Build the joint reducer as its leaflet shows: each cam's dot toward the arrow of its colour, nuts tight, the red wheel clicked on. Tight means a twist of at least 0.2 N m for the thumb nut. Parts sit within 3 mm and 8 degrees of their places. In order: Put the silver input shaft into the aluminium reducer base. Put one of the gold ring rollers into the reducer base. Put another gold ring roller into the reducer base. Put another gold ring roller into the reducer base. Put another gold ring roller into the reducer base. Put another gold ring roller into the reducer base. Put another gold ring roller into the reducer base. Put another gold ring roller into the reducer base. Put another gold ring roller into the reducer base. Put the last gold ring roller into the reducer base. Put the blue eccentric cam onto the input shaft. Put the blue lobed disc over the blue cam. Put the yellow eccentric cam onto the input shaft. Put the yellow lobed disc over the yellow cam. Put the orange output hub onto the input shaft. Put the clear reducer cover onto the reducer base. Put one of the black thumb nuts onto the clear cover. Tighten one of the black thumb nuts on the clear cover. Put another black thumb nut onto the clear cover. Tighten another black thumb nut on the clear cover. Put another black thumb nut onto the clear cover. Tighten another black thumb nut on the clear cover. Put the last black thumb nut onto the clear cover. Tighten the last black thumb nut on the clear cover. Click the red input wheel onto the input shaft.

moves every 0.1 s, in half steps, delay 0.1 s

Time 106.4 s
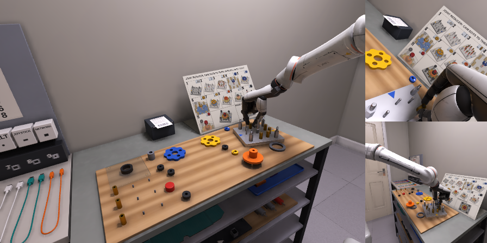C525 R570599449495600504435493576003t521550676i523583678m509564589r486561579l469560572e597503326

R495438494500498500500t500494500i499507499m500501504r500499502l500499502
R488426490500494500500i499506500m500498509r500497509l501497508
R469418478500486500500t500496500m500495509r500498506l501498505
R450422466500478500500m500498509r500496506l501498508
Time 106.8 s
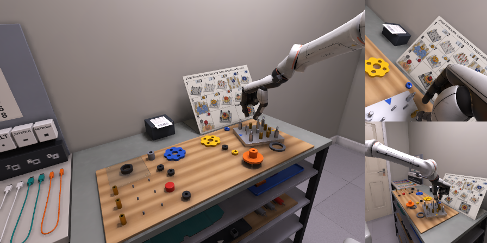C525 R568585448495600505433493574011t521544676i522590678m509563595r486559585l469557577e596501322

R430434455500472500500m499502505r500497505l501499506
R420456448498470499500m499502505
R411472443498470499500r500500503
R410486440500472500500r500501502l500500501
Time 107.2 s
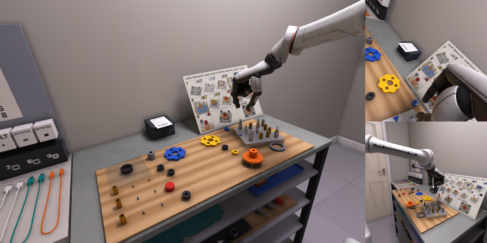C525 R552573438495600504419493559012t521543676i522590678m509563603r486556591l470556584e594499317

R408496438500472500500m500499502r500501502
R410500440497472501500r500501502
R410504440497472501500
R408508440499474502500
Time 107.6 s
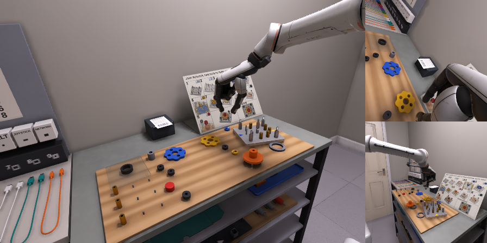C525 R532572425495600503409494541011t521543676i522590678m509561605r486557593l469556584e591499314

R410512440499474502500
R412514441499474502500
R410516440497476501500
R412516441499476502500
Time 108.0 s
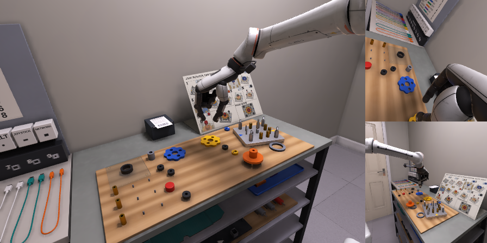C525 R512575412495600502403495522011t521543676i522590678m509561605r486557593l469556584e587499313

R412516441499476502500
R410518440499476502500
R411520443499476502500
R412520441499474502500
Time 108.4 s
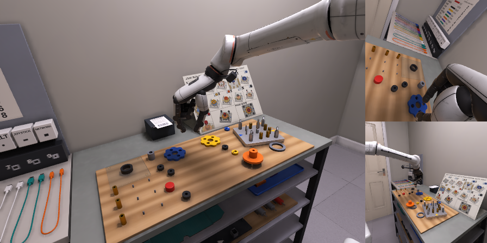C525 R493579399495600501400495504011t521543676i522590678m509561605r486557593l469556584e581500315

R412522441500476500500
R412522441499476502500
R412522441499476502500
R412522441499476502500
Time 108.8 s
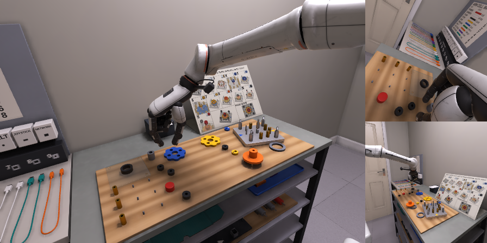C525 R473584387496600500401496485011t521543676i522590678m509561605r486557593l469556584e572504319

R413522443499476502500
R413522443499474502500
R412524441499474502500
R415526444499474502500
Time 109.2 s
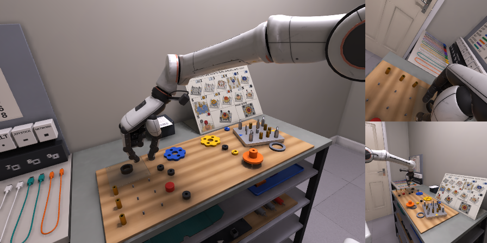C525 R454589374497600500406497466011t521543676i522590678m509561605r486557593l469556584e560510323

R423526451497474501500
R437526459497478501500
R455528469499488502500
R472528481499496504500
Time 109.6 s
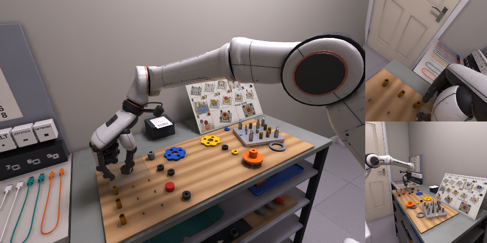C525 R438595364499600499413498450011t521543676i522590678m509561605r486557593l469556584e548518326

R488516492499498504500
hold
hold
hold
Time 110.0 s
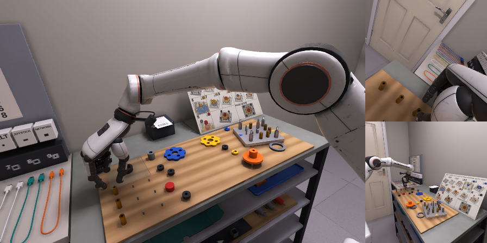C525 R435598362497600498414497449011t521543676i522590678m509561605r486557593l469556584e547519326

hold
hold
R504498501
R506498502
hold
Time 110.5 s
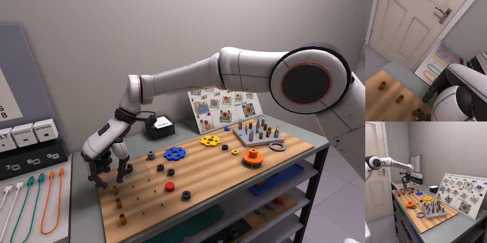C525 R435598362497600498414497449011t521543676i522590678m509561605r486557593l469556584e547519326

hold
hold
R502506501
R503516499
R503522499
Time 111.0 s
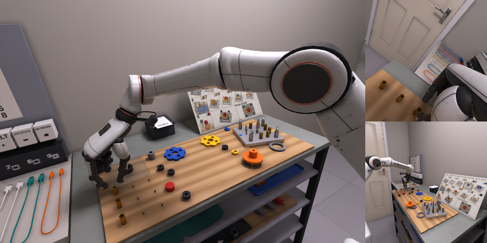C525 R436600362497600498414497449011t521543676i522590678m509561605r486557593l469556584e547520326

R502520501
R502514501
R503508499
R503502499
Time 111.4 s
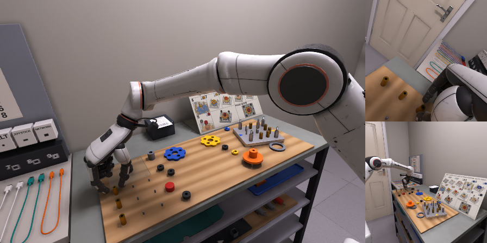C525 R435604362497600498414497449011t521543676i522590678m509561605r486557593l469556584e546520327

hold
hold
R502498501t500504500i500495500
hold
Ri500494500
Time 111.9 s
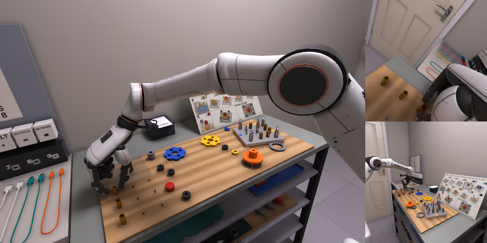C525 R435604362497600498414497449009t521545676i522588678m509561605r486557593l469556584e546520327

Rt500503500i501494500
Rt500503500i501494500
Rt500503500i501494500
Rt500499500
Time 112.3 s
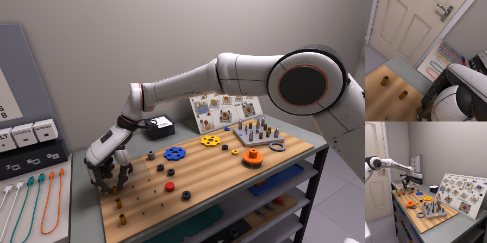C525 R435604362497600498414497449002t521548676i523581679m509561605r486557593l469556584e546520327

Rt500503499i500495498m500500499
Rt501509497i501491496m500500496r500501496l501500497
Rt502514496i502489495m500500495r500500496l501501496
R503490499t501513496i502490496m500500495r500500496
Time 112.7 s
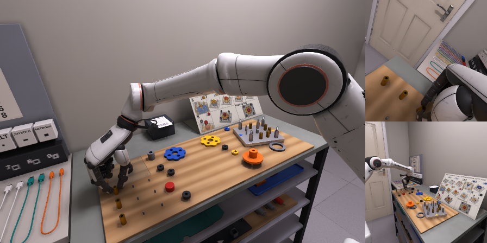C525 R435604362497600498414497449000t522548676i523579678m509562603r486557591l470556583e546520327

R504476499m500500495r500500496l501501496
R511460504t500511497m500500496r500500496
R526448510500502500500m500500496r500501496l501501497
R549446524500504500500m500500496r500501496l500501497
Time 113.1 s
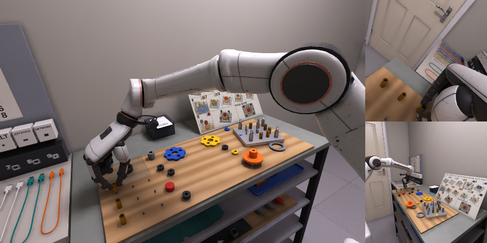C525 R437599363497600498414497449000t522550676i523579677m509562597r486557586l470557578e549518326

R577454537500506500500
R593464546500506500500m500500496r499501496l500501497
R598470548498506499500m500500496l500501497
R600474550499506497500
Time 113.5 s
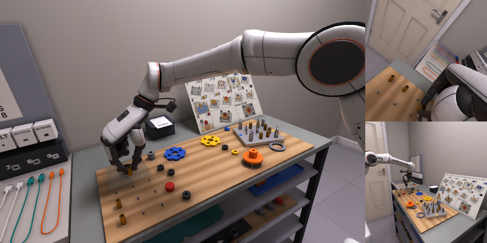C525 R453590371496600499412496453000t522550676i523579677m509562593r486558582l470559575e561510324

R598478549499506497500m500501497r500502498l500501498
R602480551499506496500
R600484550499504496500
R598484549499504497500
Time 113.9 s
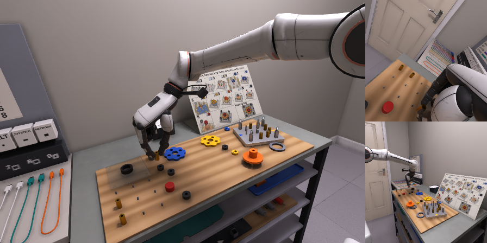C525 R474585382496600499410496458000t522550676i523579677m509563589r486560580l469560572e571505323

R598486549499506497500
R602486551
R602486549499504496500
R600488550499506496500
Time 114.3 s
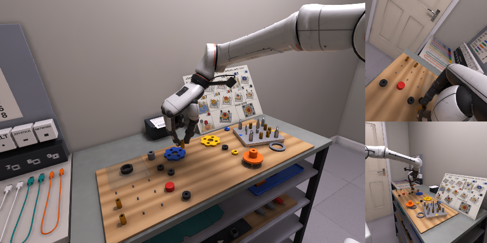C525 R496582393495600499408495461000t522550676i523579677m509563589r486560580l469560572e579503323

R600488550501506498500
R598490549501504498500
R602492551499504496500
R602494551499506496500
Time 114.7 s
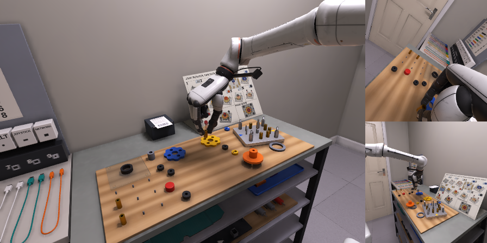C525 R517580403495600499407495465000t522550676i523579677m509563589r486560580l469560572e585503325

R602494551499506497500
R600498550499504497500
R598502549499504497500
R600508550499506496500
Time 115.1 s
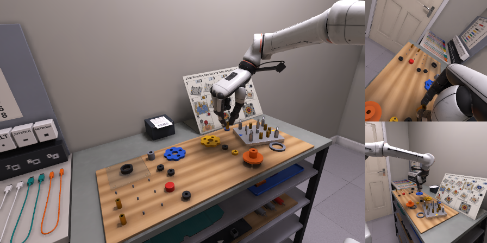C525 R539579414495600499405495468000t522550676i523579677m509563589r486560580l469560572e590505330

R598514548501506496500
R589524545501506498500
R576536538
R554544527499502497500
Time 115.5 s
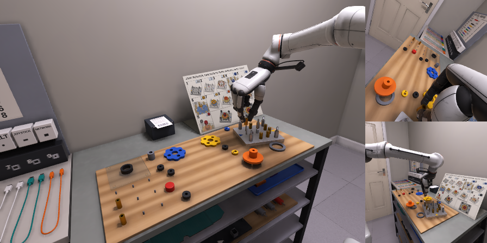C525 R559583425496600499404495473000t522550676i523579677m509563589r486560580l469560572e596509338

R529544513
R511534504
hold
R503502499
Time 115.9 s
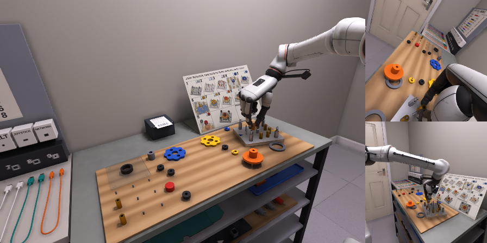C525 R564591427496600498404496473000t522550676i523579677m509563589r486560580l469560572e597511341

hold
R501498498
hold
hold
R497498497
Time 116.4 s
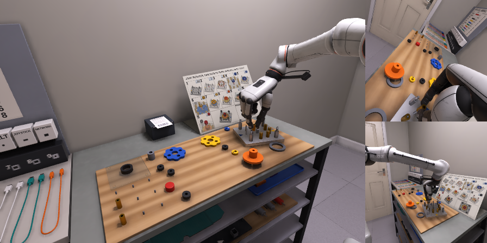C525 R565591428497600499404496473000t522550676i523579677m509563589r486560580l469560572e597511341

hold
hold
hold
R501500498
R499504497
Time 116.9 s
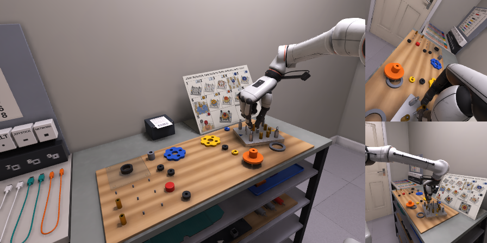C525 R564591427497600499404496473000t522550676i523579677m509563589r486560580l469560572e597511340

R499508497
R499510497
R501510498
R501510498
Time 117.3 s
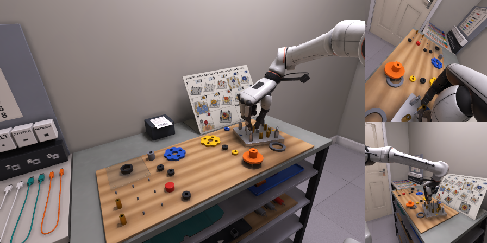C525 R564594427497600498404496473000t522550676i523579677m509563589r486560580l469560572e597511341

R501510498
R501510498
R501508498t501511497i501490497m500501500r499501499
R501508498
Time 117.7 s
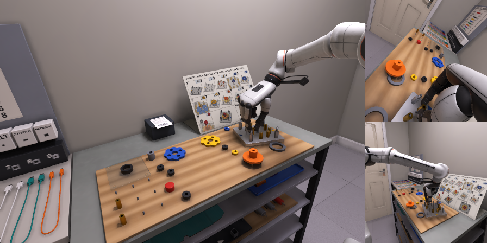C525 R564596427497600499404496473000t522550676i523579678m509563589r486560580l469560572e597511341

R501510498
R499510497
R499510497
R501510498
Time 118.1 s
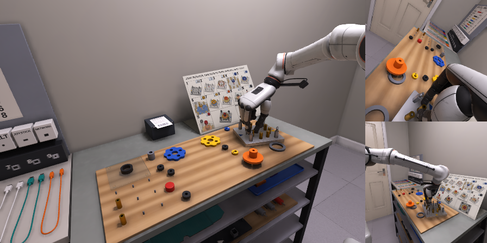C525 R564599428497600499404496473000t522550676i523579678m509564589r485561579l469560572e597512342

R501506496
hold
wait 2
Rt501505498i501495498
R501496496t499500500i500499500
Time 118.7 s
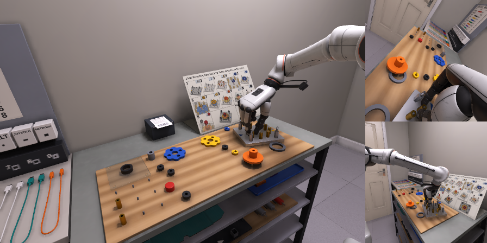C525 R564600427497600499404496473000t521550676i523579678m509564589r485561579l469560572e597512342

Rt500499500i500501500
R501492498t500499500i500502500
R501476498t501498500i500502500
R497458495t500497500i499503500
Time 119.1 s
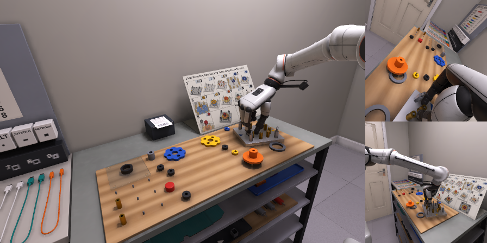C525 R564599427497600498404496473003t521548676i523581678m509564589r485561579l469560572e597511341

R487442489t500494500i498508500m500497504r500500504l501497503
R471438478500498500500t500496500i499508500m500500506r500498505l500498504
R446444464500494500500m500500508r500497510l501497508
R426460450500494500500m500500505l501499505
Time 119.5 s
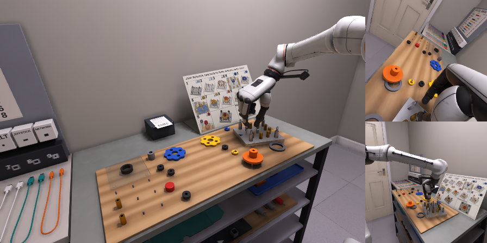C525 R560587424496600499404496472012t521543676i522589678m509563594r486559583l469558575e595508336

R412474441500494500500t500500501m500497507r500500505l501499503
R410484438500494500500m500499507r500500503l500500502
R410492440499494502500m499500507r500500503l500500502
R408496440499494502500m499500503r500500503l500500502
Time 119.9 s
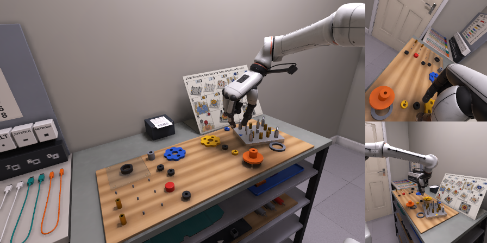C525 R541582412497600499405497468012t521543677i522590678m509561602r486558591l469556581e589503327

R410500440499494502500m500500502r500500502l501500502
R410502440499494502500r500499502l501500502
R410504440
R410506438501496503500l501499502
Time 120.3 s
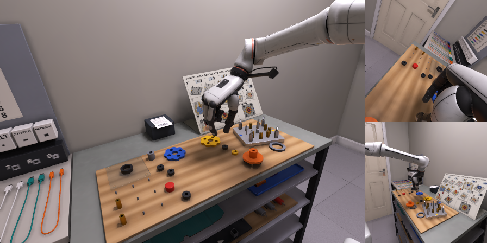C525 R520582399498600499407498463012t521543677i522590678m509561605r486557594l470556583e585501321

R410506438501494503500
R408506440499494504500
R412508441499496504500
R414510442501496503500
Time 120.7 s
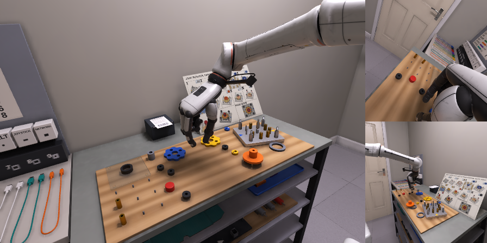C525 R501584386498600498408498460012t521543677i522590678m509561605r486557594l470555585e580501318

R410510440501496503500
R409512442501496504500
R410512440501494504500
R414512442
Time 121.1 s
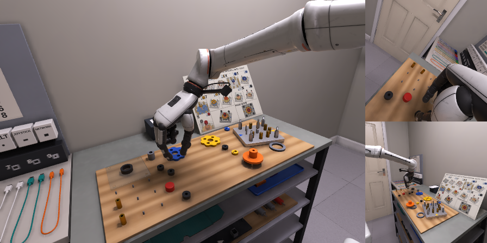C525 R481587374498600499410498457012t521543677i522590678m509561605r486557594l470555585e574502316

R410514440499496504500
R409514442499494504500
R409516442501494504500
R413518443501496504500
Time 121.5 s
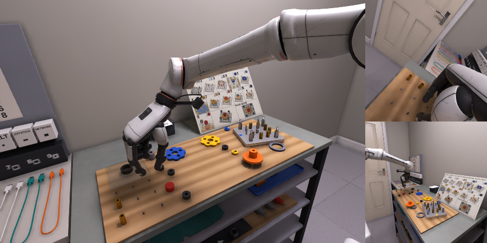C525 R461590361499600498412498453012t521543677i522590678m509561605r486557594l470555585e565506317

R424522449501496503500
R435522459501496504500
R453524471
R470526482499498504500
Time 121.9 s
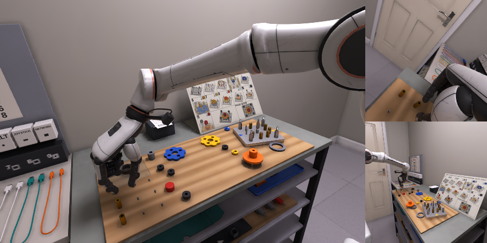C525 R445595350498600499413498450012t521543677i522590678m509561605r486557594l470555585e556510317

R488518492
hold
hold
hold
